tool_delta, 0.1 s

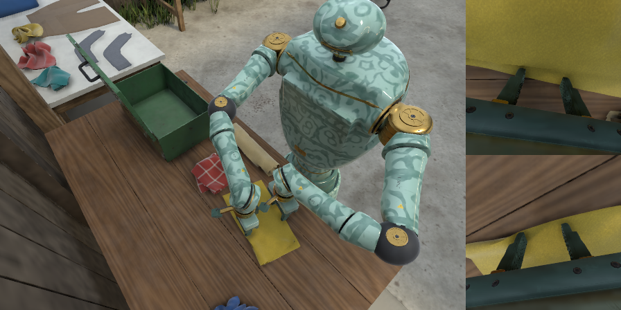R 18 849 329, 0 100 -1, -42 1 91, 56. L 144 850 382, 1 100 0, -42 0 91, 56. Base. Camera 863, -2 81 59, 100 2 0

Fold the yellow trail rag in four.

R500500504500500500492 L500500502500500500493
